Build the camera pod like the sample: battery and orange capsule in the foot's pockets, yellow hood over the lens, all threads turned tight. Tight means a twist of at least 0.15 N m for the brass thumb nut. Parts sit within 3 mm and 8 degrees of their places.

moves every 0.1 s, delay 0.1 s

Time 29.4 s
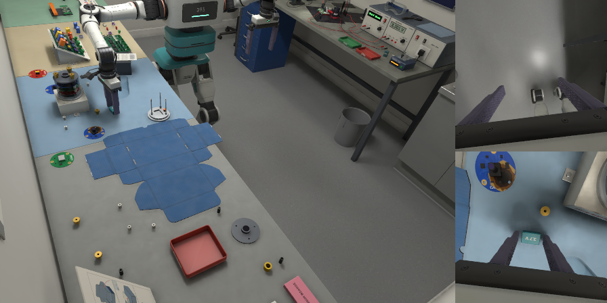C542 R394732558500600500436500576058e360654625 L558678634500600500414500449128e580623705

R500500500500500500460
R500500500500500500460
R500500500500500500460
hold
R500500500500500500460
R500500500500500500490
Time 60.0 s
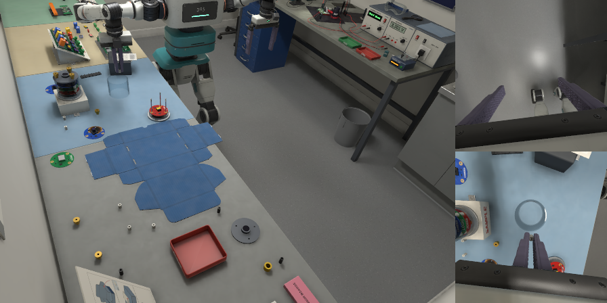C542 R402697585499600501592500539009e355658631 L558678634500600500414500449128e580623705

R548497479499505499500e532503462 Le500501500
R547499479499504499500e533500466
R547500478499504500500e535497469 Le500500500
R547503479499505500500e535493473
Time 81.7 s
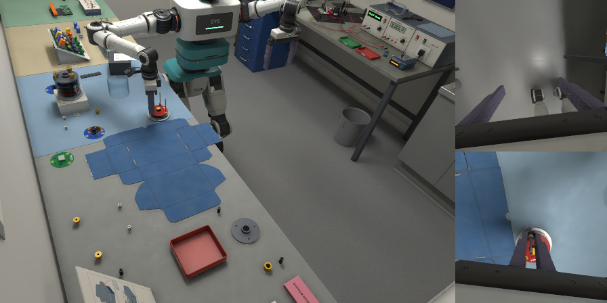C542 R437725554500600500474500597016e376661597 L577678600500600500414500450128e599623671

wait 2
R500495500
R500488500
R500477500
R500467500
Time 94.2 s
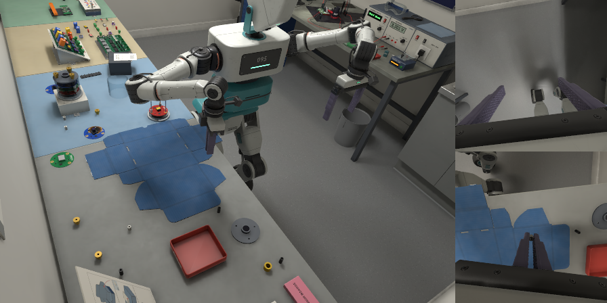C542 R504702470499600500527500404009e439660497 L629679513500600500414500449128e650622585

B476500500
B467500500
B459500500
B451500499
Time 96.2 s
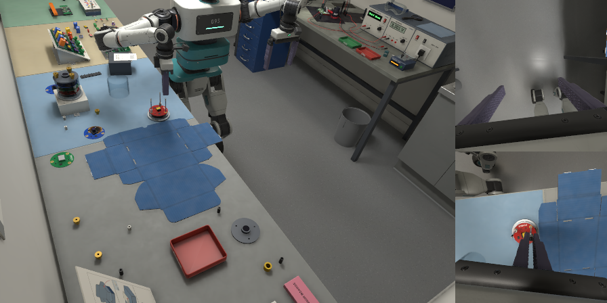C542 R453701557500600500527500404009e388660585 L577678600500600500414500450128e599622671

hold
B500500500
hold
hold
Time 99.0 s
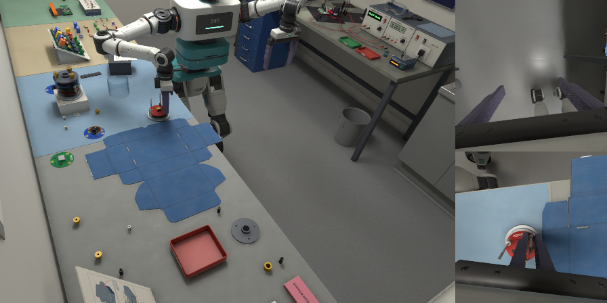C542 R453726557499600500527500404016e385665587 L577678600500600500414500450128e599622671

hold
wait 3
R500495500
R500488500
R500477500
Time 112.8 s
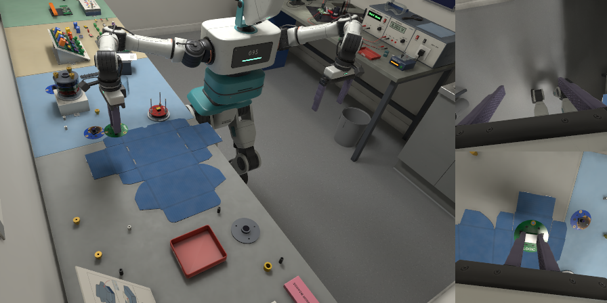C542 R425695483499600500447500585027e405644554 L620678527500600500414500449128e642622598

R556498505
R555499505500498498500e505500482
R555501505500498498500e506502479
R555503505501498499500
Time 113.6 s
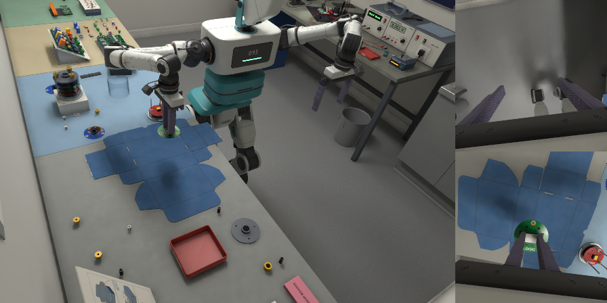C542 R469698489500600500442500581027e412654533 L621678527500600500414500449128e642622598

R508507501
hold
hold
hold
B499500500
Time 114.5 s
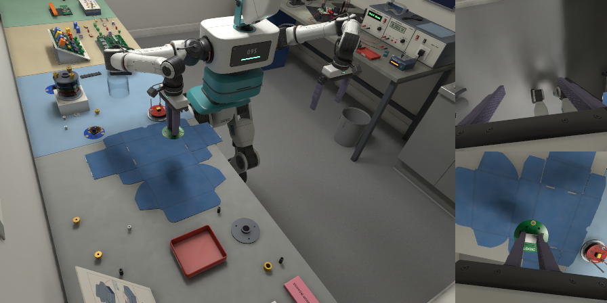C542 R467700495500600500442500581027e409654538 L617679532500600500414500449128e639622604

B452500500
B445500500
B440500500
B437500499
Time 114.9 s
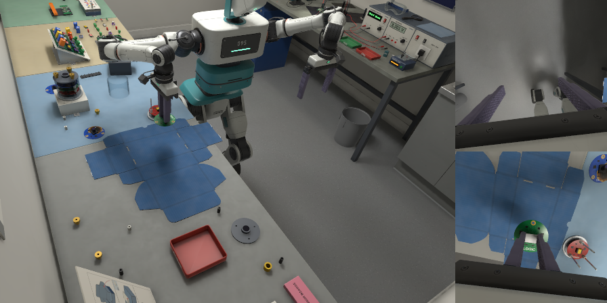C542 R455700515500600500442500581027e397654558 L605679553500600500414500449128e627622624

B436500499
B436500500
B439500500
B444500500
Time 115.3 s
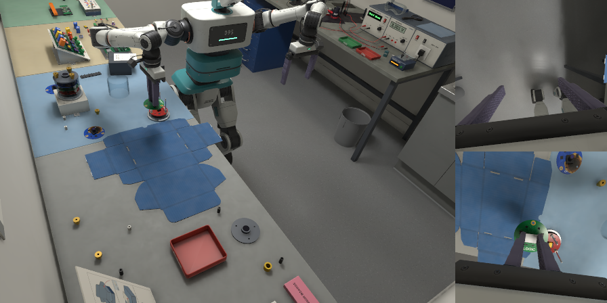C542 R441699540500600500442500581027e383654583 L591678577500600500414500449128e613622648

B452500500
B460500500
B470500500
B481500500
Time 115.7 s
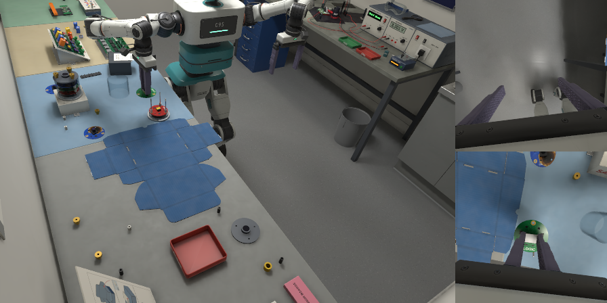C542 R431699556500600500442501581027e374654599 L581678593500600500414500449128e603622664

B492500500
hold
hold
hold
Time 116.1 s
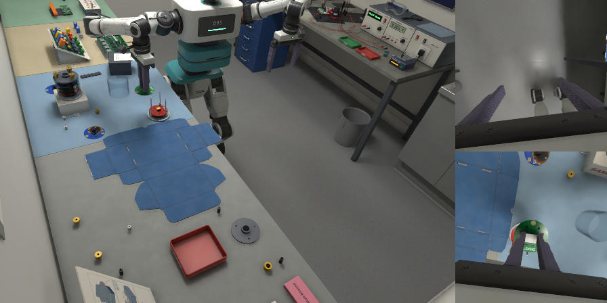C542 R431700557500600500442500581027e373654600 L581678595500600500414500449128e602622666

hold
hold
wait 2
R507501501
R516502501
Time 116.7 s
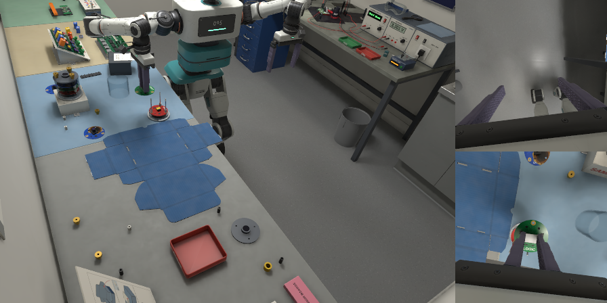C542 R432700558500600500442500581027e373655599 L580678595500600500414500449128e602622666

R526506501
R532510502
R525512502
R514512501
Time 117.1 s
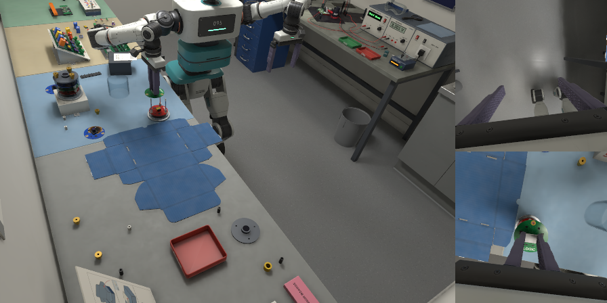C542 R443704559500600500442500581027e380664589 L581679595500600500414500449128e602622666

R505508501
R501505500
R500504500
R500504500
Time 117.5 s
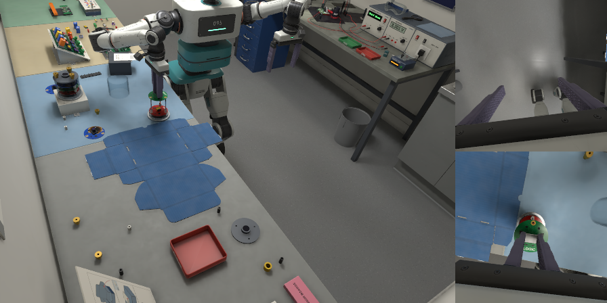C542 R444706559500600500442500582027e381665589 L580678595500600500414500449128e602622666

R500503500
R500503500
hold
hold
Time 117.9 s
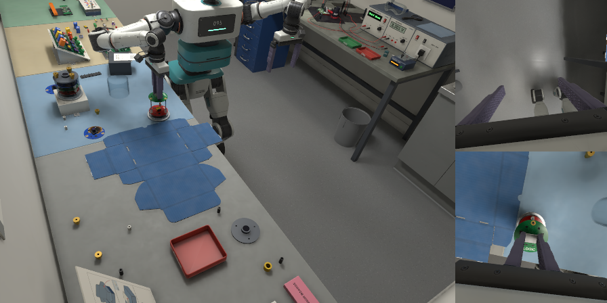C542 R444708559500600500442500581027e380665590 L580678595500600500414500449128e602622666

hold
hold
hold
R500500499
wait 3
R500504500
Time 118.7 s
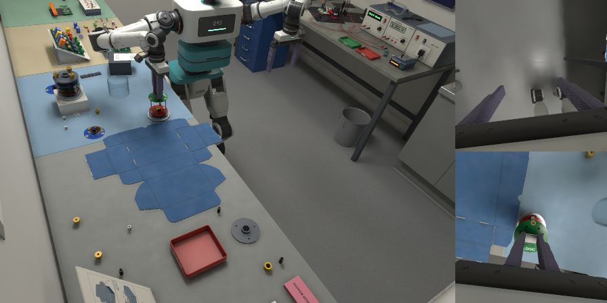C542 R444708559500600500442500581027e380665590 L580678595500600500414500449128e602622666

R500511500
R500520500
R500525500
R500523500
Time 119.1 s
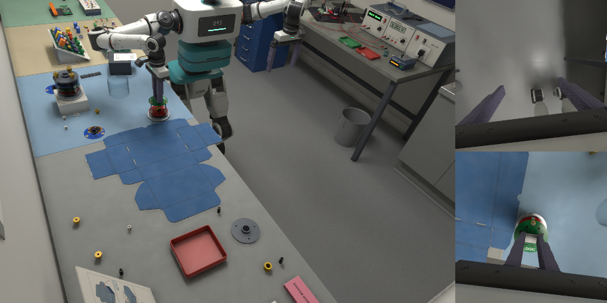C542 R445716559500600500442500581027e379664592 L580678595500600500414500449128e602622666

R500518500
R500512500
R500508500500499500510
R500504500500499500507
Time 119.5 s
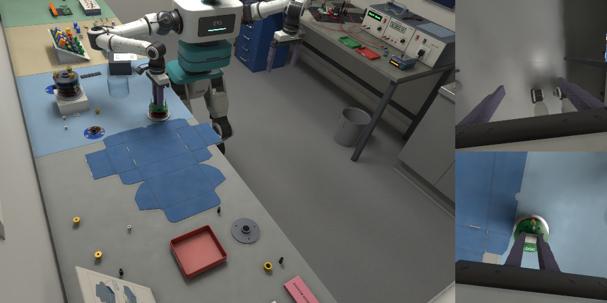C542 R445722559500600500442500581027e378664593 L580678595500600500414500449128e602622666

R500501500500500500500
hold
hold
hold
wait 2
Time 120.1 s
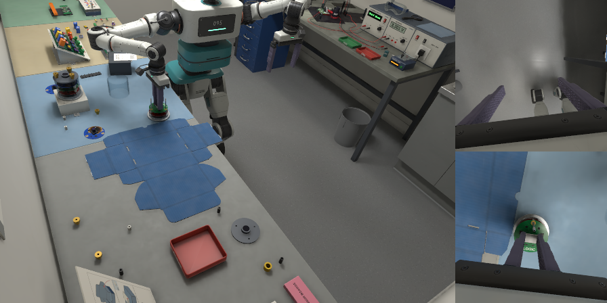C542 R444722559500600500442500581034e378664593 L580678595500600500414500449128e602622666

hold
hold
R500492500
R500482500
R500469500
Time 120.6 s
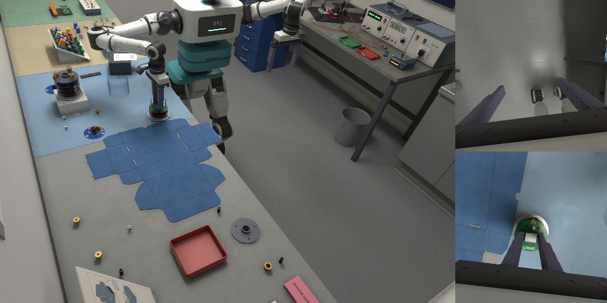C542 R444718559500600500442500581034e378664592 L580678595500600500414500449128e602622666

R499459499500501500500
R489464496500508500500
R479476492500515500500
R471486489500518500500
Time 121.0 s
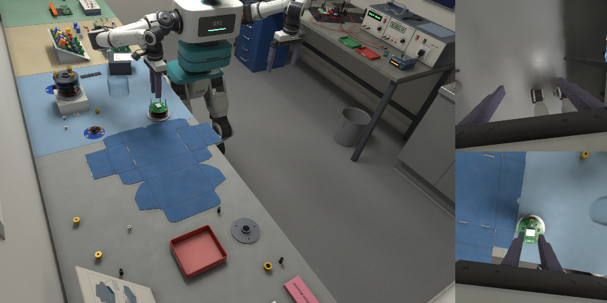C542 R440703557501600500451501587034e378662592 L580678595500600500414500449128e602622666

R468492488500518501491
R467496487500518501500
R467498487500518500500
R466499487500518500500
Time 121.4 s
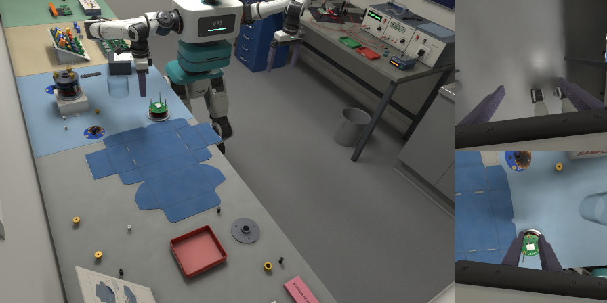C542 R426701551500600500477500597034e373654600 L580678595500600500414500449128e602622666

R466499488500518500500
R467501488500518500500
R467502487499518501500
R466502487499518501500
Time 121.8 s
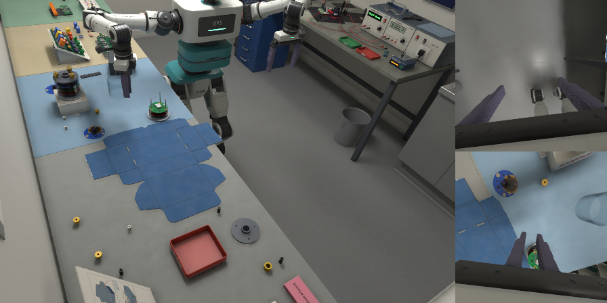C542 R411701544501600500505500600025e370649606 L580678595500600500414500449128e602622666

R466503487500518501500e498498505
R467504487500518500500e499501502
R468504487500518500500
R467504488500518501500
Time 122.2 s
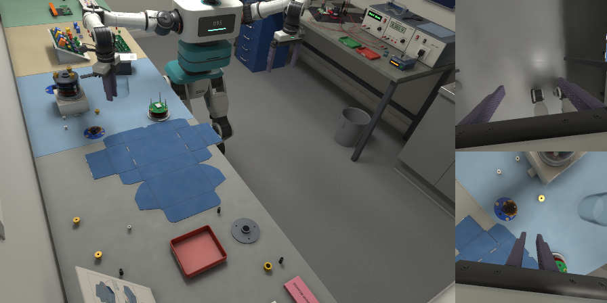C542 R397703538501600501533499594025e370648607 L580679595500600500414500449128e602623666

R467506487499517501500
R467507487499518501500
R468507488500518501500
R468508487500518500500
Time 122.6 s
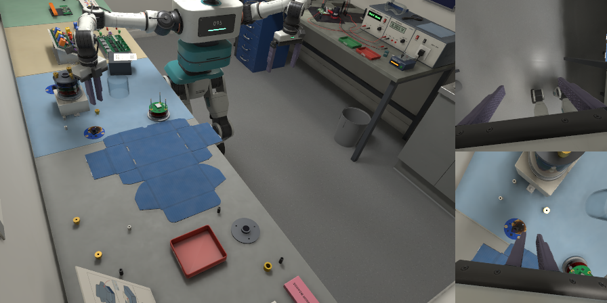C542 R382706532500600500557500582025e370649605 L580678595500600500414500449128e602622666

R468509487500518500500
R468510487499517501500
R469511488499517501500
R469513488500518501500
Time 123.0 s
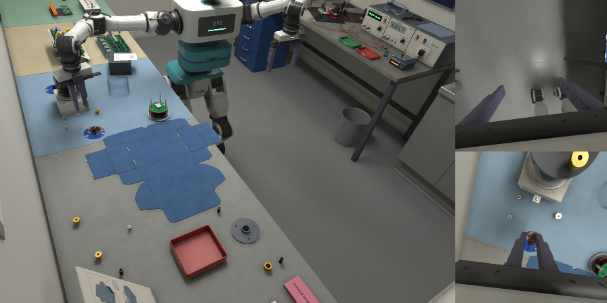C542 R368710526501600500577499563025e373654600 L580678595500600500414500449128e602622666

R470516488500518501500
R471521488499515501500
R474524489499510501500
R483522493500505501500
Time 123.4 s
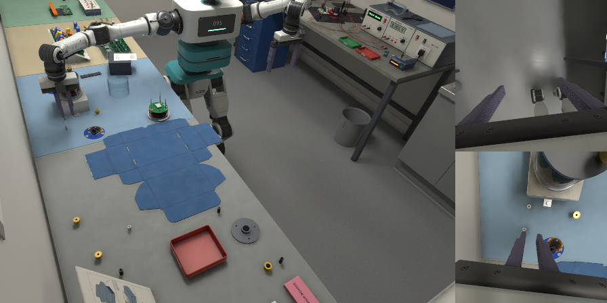C542 R356719521501600500590499544025e378663592 L580678595500600500414500449128e602622666

R492518496
R496509498
hold
R500500499
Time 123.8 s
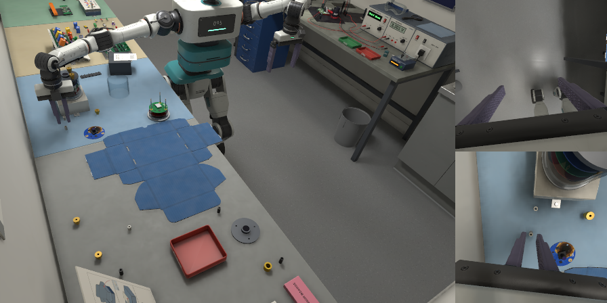C542 R354724520500600500590500543025e380665590 L580678595500600500414500449128e602622666

hold
hold
R500501499500502500500
R500504499500505500500
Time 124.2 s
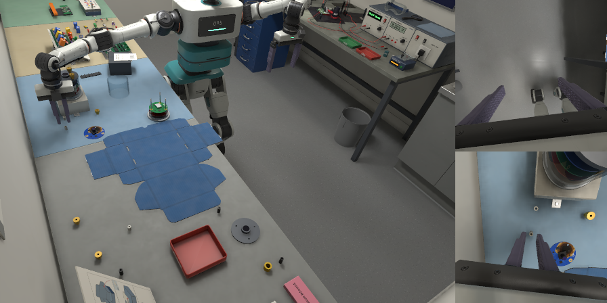C542 R354724520500600500591500542025e380665590 L580678595500600500414500449128e602622666

R501508500500508500500
R501511500500510500500
R500511500500509500500
R500511500500507500500
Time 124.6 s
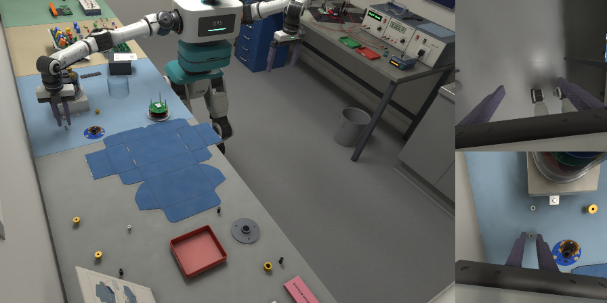C542 R354728520500600500595500530025e380666590 L580678595500600500414500449128e602622666

R500511500
R500510499
R501506500
R500502500
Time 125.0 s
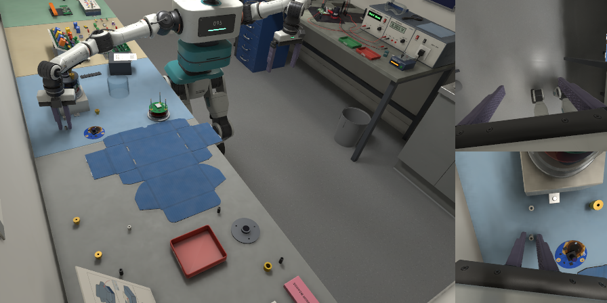C542 R354733520500600500596500527025e380667590 L580678595500600500414500449128e602622666

hold
R500500500500500500475
hold
R500500500
hold
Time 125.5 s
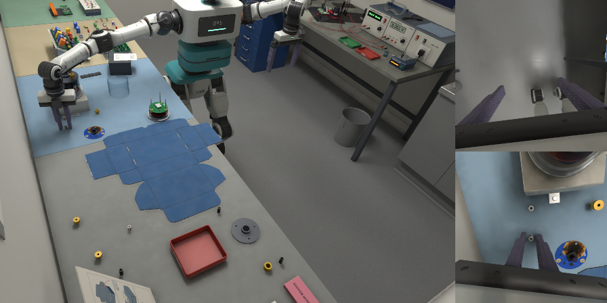C542 R354733520500600500596500527023e380667590 L580678595500600500414500449128e602622666

hold
hold
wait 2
R500493500
R501483500
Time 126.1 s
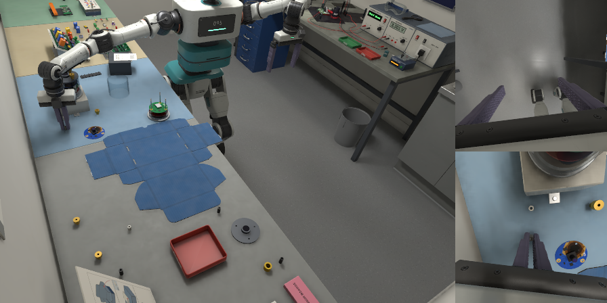C542 R354732520500600500596500527009e380666590 L580678595500600500414500449128e602622666

R505469502500501500500
R510459505500502500500
R519458509500502500500
R529463514500502500500
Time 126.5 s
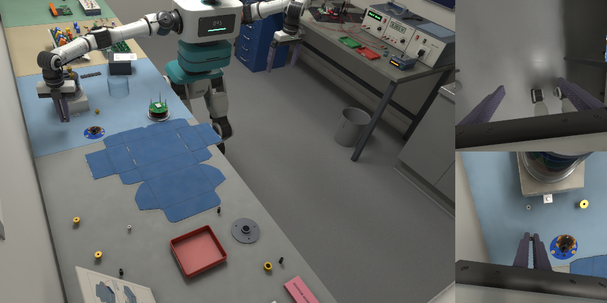C542 R357718521499600500597501525009e377661594 L580678595500600500414500449128e602622666

R537469518500503499500
R542475521
R545480521501502498500e492479522
R546484522501503498500e494487517
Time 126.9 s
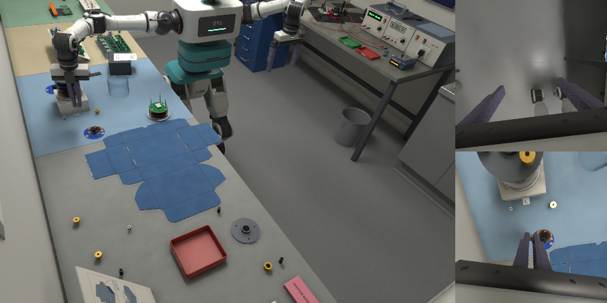C542 R373705530499600499597501522009e371648605 L580678595500600500414500449128e602622666

R547486522501503499500
R547488523501503499500
R548490522500503499500
R548492522
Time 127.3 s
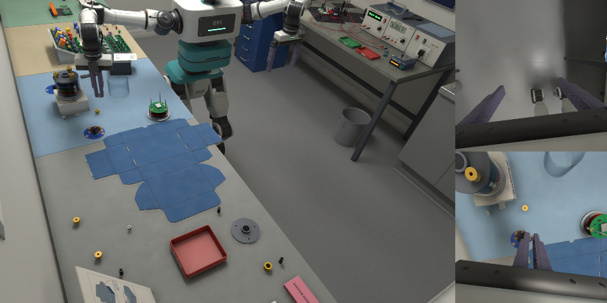C542 R393699540499600500598501518009e369644611 L580678595500600500414500449128e602622666

R548494522501502499500
R549496522501503498500
R549498522500503498500
R549499522500502499500e505516482
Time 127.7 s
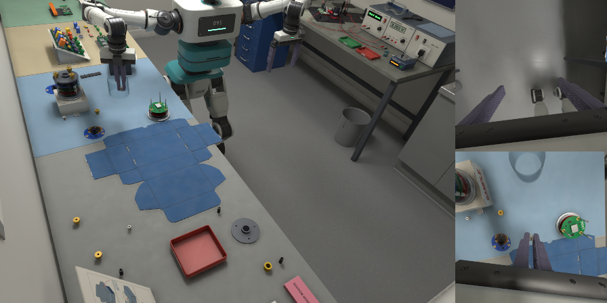C542 R414696551499600500599501514009e369645609 L580678595500600500414500449128e602622666

R549501522501502499500e508525474
R548503521501503499500
R546506521
R542509519
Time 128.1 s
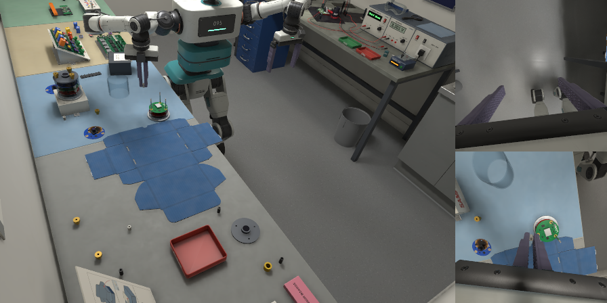C542 R434697562499600500599501511009e376659596 L580678595500600500414500449128e602622666

R529511513e516520478
R516511507e505503493
R507507503500501499500
hold
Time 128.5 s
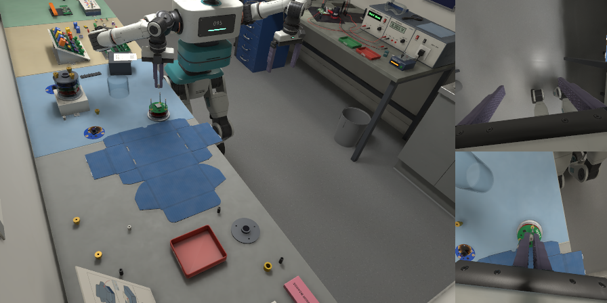C542 R445701567499600500599501510009e380664590 L580678595500600500414500449128e602623666

hold
hold
R500506500
R499511500
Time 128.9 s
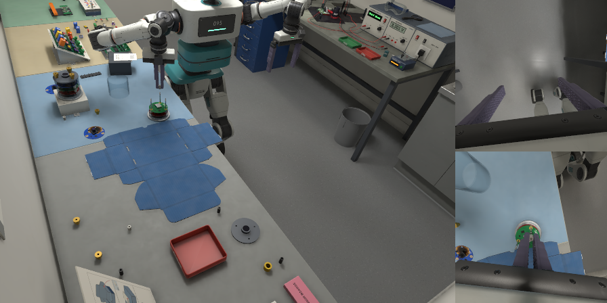C542 R445702567500600500600500510009e380663590 L580678595500600500414500449128e602623666

R499511500
R500508500
R500506500
R500505500
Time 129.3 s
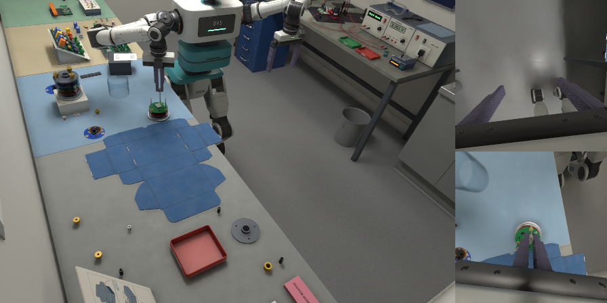C542 R445706567500600500600500510009e378662592 L580678595500600500414500449128e602623666

hold
R500501500
hold
hold
R500508500
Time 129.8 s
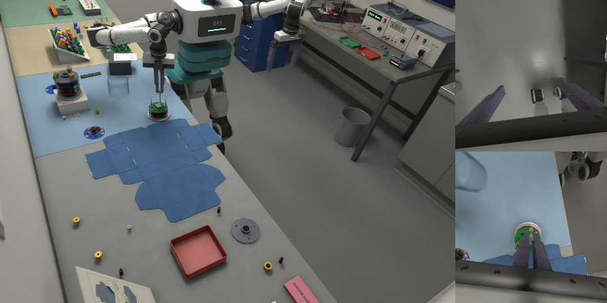C542 R445707567500600500600500510009e378662593 L580678595500600500414500449128e602623666

R500518500
R500526500
R500529500
R500522500
